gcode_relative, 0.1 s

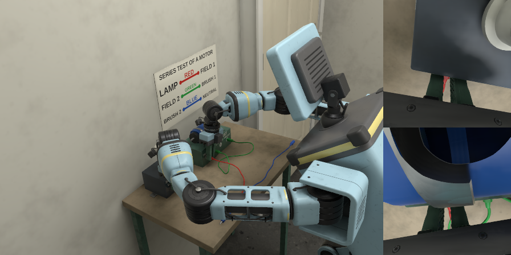R 635 26 45, 2 17 -99, 0 -99 -17, 11. L 636 256 45, 2 0 -100, 0 -100 0, 11. Base. Camera -124 1005 872, 57 -66 -48, -79 -61 -10

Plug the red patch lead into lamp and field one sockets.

T1 G91 G1 X0.0 Y0.0 Z0.0 A0.0 B0.0 C0.0 S30.6
T2 G91 G1 X0.0 Y0.0 Z0.0 A0.0 B0.0 C0.0 S30.7
